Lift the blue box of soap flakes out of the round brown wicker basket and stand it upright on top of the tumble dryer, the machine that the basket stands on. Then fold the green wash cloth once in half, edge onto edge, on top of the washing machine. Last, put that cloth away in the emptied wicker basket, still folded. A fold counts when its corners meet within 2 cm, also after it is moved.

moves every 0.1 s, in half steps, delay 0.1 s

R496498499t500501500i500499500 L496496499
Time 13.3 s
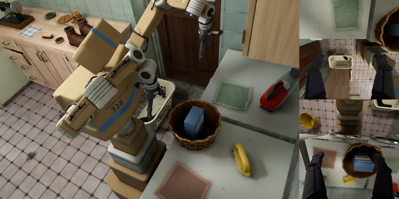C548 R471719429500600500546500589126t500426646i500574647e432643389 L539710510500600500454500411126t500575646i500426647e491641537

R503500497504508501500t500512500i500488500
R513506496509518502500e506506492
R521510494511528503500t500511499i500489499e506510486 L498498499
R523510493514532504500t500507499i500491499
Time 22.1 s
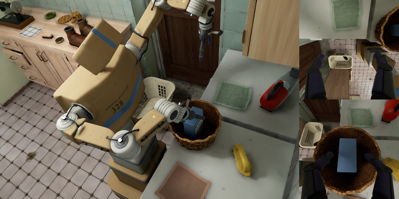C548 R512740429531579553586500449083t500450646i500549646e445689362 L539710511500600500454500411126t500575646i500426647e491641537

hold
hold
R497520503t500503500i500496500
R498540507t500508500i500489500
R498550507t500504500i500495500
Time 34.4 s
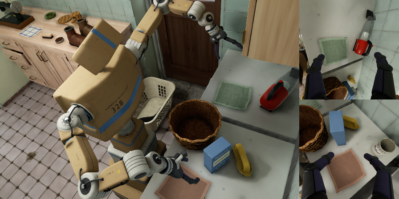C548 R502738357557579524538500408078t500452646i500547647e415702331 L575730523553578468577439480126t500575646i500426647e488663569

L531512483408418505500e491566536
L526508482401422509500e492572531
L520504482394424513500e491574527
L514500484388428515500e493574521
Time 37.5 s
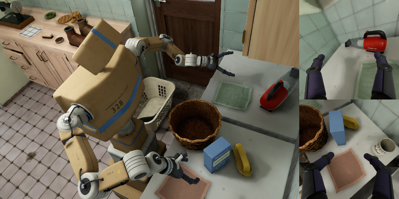C548 R502738357557579524538500408078t500452646i500547647e415702331 L577742514597522494487530406126t500575646i500426647e481730571

L496494499
hold
hold
L498498501500502500500t500499500i500501500
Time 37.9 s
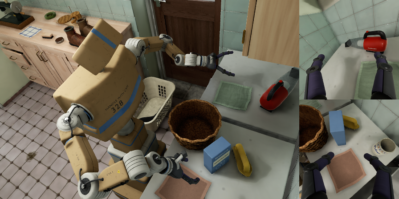C548 R502738357557579524538500408078t500452646i500547647e415702331 L576742514597522494487530406126t500575646i500426647e481730571

L502510499498504509500t500488500i500512500
L506524500499506517500
L508532500498508521500t500489500i500511500
L510534499496510524500t500493499i500510499
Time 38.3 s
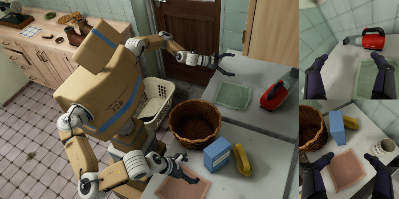C548 R502738357557579524538500408078t500452646i500547647e415702331 L578746514595529491482528406110t500564646i500437647e481726573

L511534501494510524500t500494500i500511500
L511536501494510524500t500495500i500511500
L509536502497510526500t500494500i500512500
L511536501497510526500t500493500i500512500e517518479
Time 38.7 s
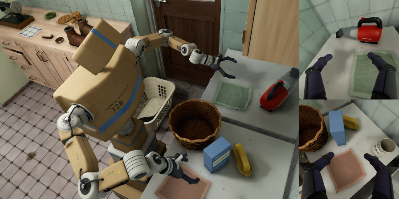C548 R502738357557579524538500408078t500452646i500547647e415702331 L581754514588544483472521406091t500557646i500449647e483723574

L511536501497508526500t500492500i500512500e517530470
L510536499497510526500t500492500i500512500e519534464
L510534499496510524500t500492500i500512500e523528462
L510538499496510524500t500492500i500512500e526524459
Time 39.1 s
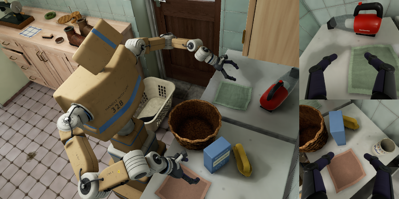C548 R502738357557579524538500408078t500452646i500547647e415702331 L583763514578558476462513408068t500547646i500463647e486727569

L510540499496508524500t500492500i500512500
L510542499496508524500t500489500i500512500
L506548500497508519500t500488500i500511500
L504550501498506515500t500488500i500505500
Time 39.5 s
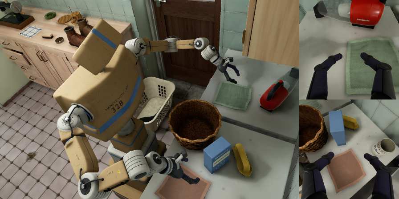C548 R502738357557579524538500408078t500452646i500547647e415702331 L586772514565570470455503411043t500536646i500476647e491730562

L500546500t500488500i500504500
L498534501t500491500i500501500
L498520501501500502500t500493498i500514496
L498506501t500496500i500501500
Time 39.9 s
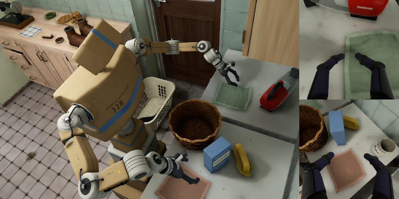C548 R502738357557579524538500408078t500452646i500547647e415702331 L586782514561573468453500412025t500522646i500481647e493732559

Lt500492498i500512496
Lt500484494i500519491
L496496501t500500501i500495501
L495500504t500505502
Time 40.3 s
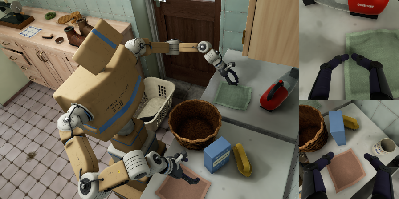C548 R502738357557579524538500408078t500452646i500547647e415702331 L587782514560573468453500412000t500511642i500496641e493732558

L495502505
L495504505499498498500i500493502
L493506506
L493506506
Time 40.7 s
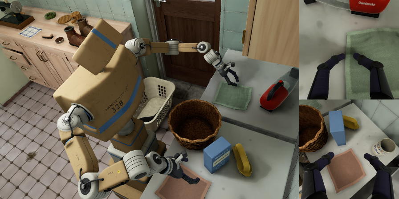C548 R502738357557579524538500408078t500452646i500547647e415702331 L586784515561573469454500411020t500519646i500482646e493733559

L495506505
L496506501
L496506499
L498506499
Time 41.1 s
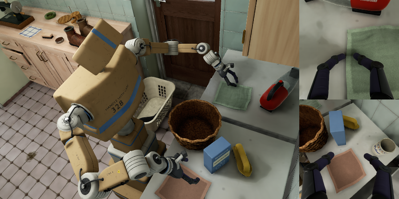C548 R502738357557579524538500408078t500452646i500547647e415702331 L586786516561573469454500411020t500519646i500482646e492733559

L498506499
L498504499
L496506499
L498496499
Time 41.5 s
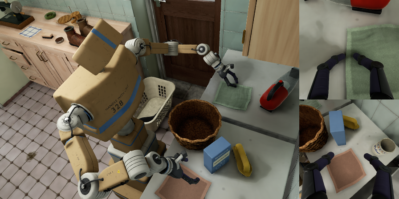C548 R502738357557579524538500408078t500452646i500547647e415702331 L586787515561573468454500411019t500518646i500482646e491734559

Lt500501501
L498496501
hold
hold
hold
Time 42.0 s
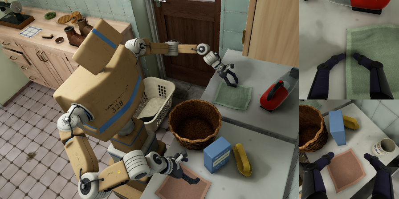C548 R502738357557579524538500408078t500452646i500547647e415702331 L586787515561573468454500411020t500518646i500482646e492734559

Lt500498500i500502500
Lt500495500i500504500
Lt500495500
Lt500495500i500504500
Lt500495500i500504500
Lt500495500i500504500
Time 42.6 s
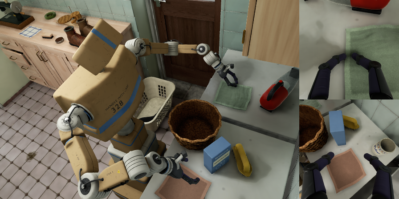C548 R502738357557579524538500408078t500452646i500547647e415702331 L586787515561573468454500411012t500514646i500486646e492734559

Lt500495500i500505500
Lt500494500i500505500
Lt500494500i500505500
Lt500494500i500506500
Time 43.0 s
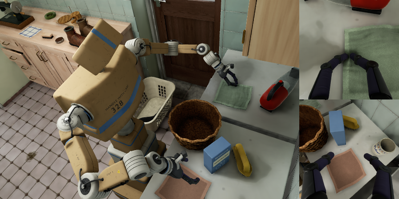C548 R502738357557579524538500408078t500452646i500547647e415702331 L586787515561573468454500411003t500509647i500490647e492734559

Lt500498499i500507499
Lt500495498i500506498
Lt500485493i500519491
Lt500477488i500529483
Lt500474485i500534478
Li500534479
hold
Lt500475486
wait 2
L495490495506498498500
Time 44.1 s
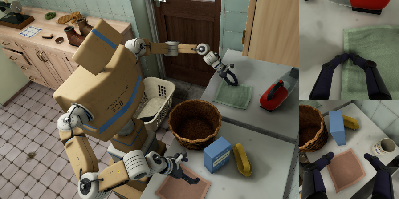C548 R502738357557579524538500408078t500452646i500547647e415702331 L586787515561573469454500411000t500507647i500491648e492734559

L491478490511498495500
L485464475518500491500
L479458462525500487500
L473460449527500486500
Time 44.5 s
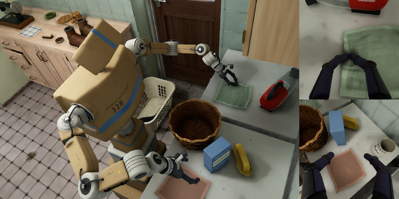C548 R502738357557579524538500408078t500452646i500547647e415702331 L585783513564573474455508411000t500506647i500491648e491734559

L469466440525500487500
L466474437521500488500
L466484437516500489500e503530458
L466490437510500493500e499536452
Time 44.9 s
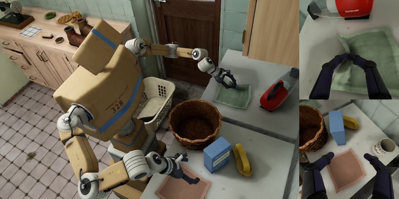C548 R502738357557579524538500408078t500452646i500547647e415702331 L579777502570570487457528414000t500506647i500491648e492737555

L466496437507500496500e494538450
L465502435e495532452
L466508439e500518463
L467514441e509506473
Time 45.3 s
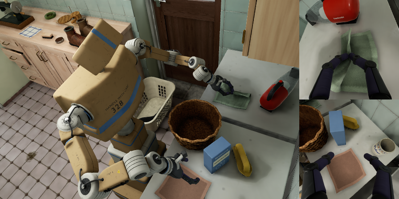C548 R502738357557579524538500408078t500452646i500547647e415702331 L572776489573568491458535416000t500506647i500491648e491744545

L470518444e512498478
L475522455e514494484
L481520468e513492488
L486514481e510494491
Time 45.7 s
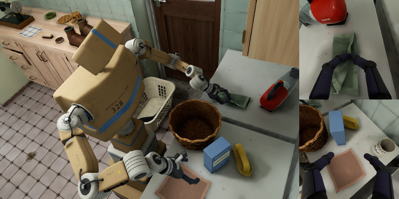C548 R502738356557579524538500408078t500452646i500547647e415702331 L567780477573568492458535416000t500506647i500491648e493745541

Le505498495
hold
hold
hold
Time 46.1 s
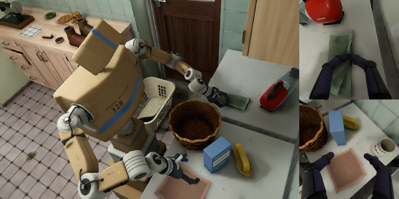C548 R502738356557579524538500408078t500452646i500547647e415702331 L565783475573568491458535416000t500506647i500491648e494744540

hold
hold
hold
hold
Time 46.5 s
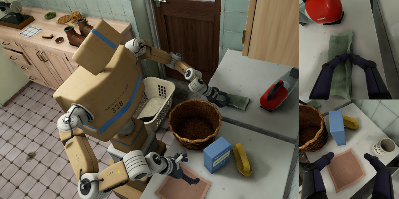C548 R502738356557579524538500408078t500452646i500547647e415702331 L565783475573568491458535416000t500506647i500491648e494744540

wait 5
Lt500480489i500529483
Lt500495495i500512492
Lt500512499i500492498
Lt500517499i500487499
Lt500518500i500484500
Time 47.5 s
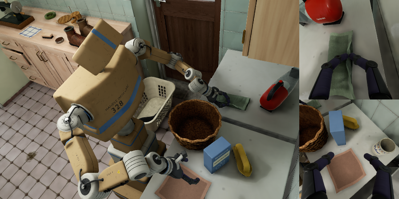C548 R502738356557579524538500408078t500452646i500547647e415702331 L565783475573568491458535416002t500509646i500490646e494744540

Lt500510500i500489501
Lt500502500i500496500
hold
hold
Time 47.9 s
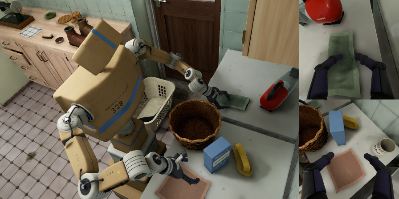C548 R502738356557579524538500408078t500452646i500547647e415702331 L565783475573568491458535416031t500524646i500477646e494744540

hold
L498486501
L499466498500502500500
L506450498497506503500
L517444501491510507500e479534448
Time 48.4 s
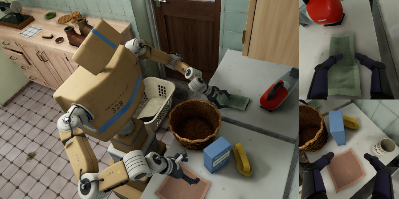C548 R502738356557579524538500408078t500452646i500547647e415702331 L565780474573568491457534416030t500524646i500477646e493746539

L528456505486516508500
L537474506482520511500
L541488507480524512500
L543494505479524512500
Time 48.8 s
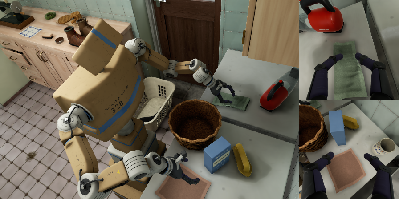C548 R502738356557579524538500408078t500452646i500547647e415702331 L571772474567571477447524419030t500524646i500477646e489751529

L541500505479524512500
L539506506479524512500
L533516505482520509500
L519526503487512506500
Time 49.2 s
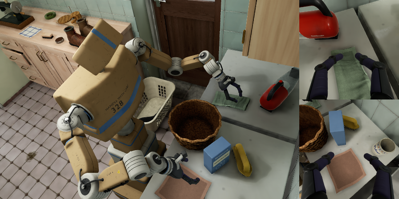C548 R502738357557579524538500408078t500452646i500547647e415702331 L580773474554571455431506428030t500524646i500477646e496745529

L509524504494506502500
L501512502498502501500
L498500501
hold
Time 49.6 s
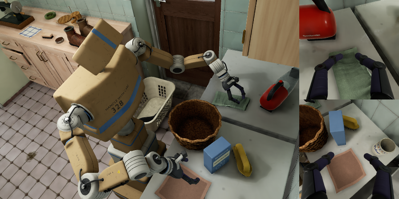C548 R502738357557579524538500408078t500452646i500547647e415702331 L583777475549570447427500432030t500524646i500477646e498743529

hold
L481498505506500498500
L458498512512502497500
L438498517517504493500
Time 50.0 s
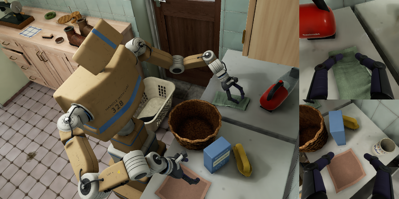C548 R502738356557579524538500408078t500452646i500547647e415702331 L581778475549571449427502432030t500524646i500477646e498743530

L429498522519504493500
L424500524521504492500
L424500524521504492500e471514537
L425500523521504492500e482498553
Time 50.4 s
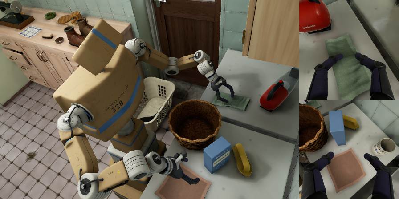C548 R502738357557579524538500408078t500452646i500547647e415702331 L566778480552574458425516435030t500524646i500477646e490750535

L428500524521504494500e491484557
L433500521519504495500e498478551
L445500518515504496500e503478541
L461500511510504497500e505482526
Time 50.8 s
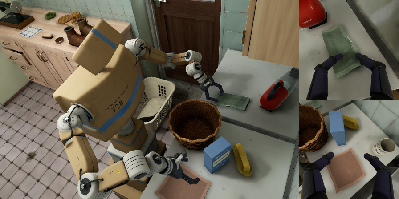C548 R502738357557579524538500408078t500452646i500547647e415702331 L552778485556576467425529440030t500524646i500477646e486748546

L483500505
hold
hold
L498498501
L498508501
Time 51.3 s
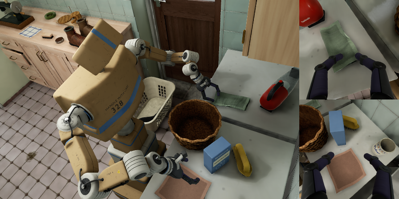C548 R502738357557579524538500408078t500452646i500547647e415702331 L549779486556577469425531442030t500524646i500477646e486746550

L498518499e491502507
L496522499
L496518501
L499514502500500500500
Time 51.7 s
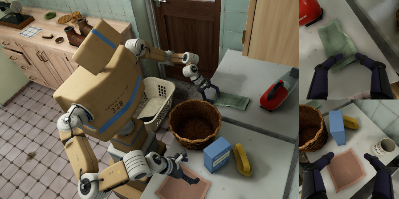C548 R502738357557579524538500408078t500452646i500547647e415702331 L549783485556577469425531442030t500524646i500477646e484747551

L499508502
L498504501
L498502501
L499500504
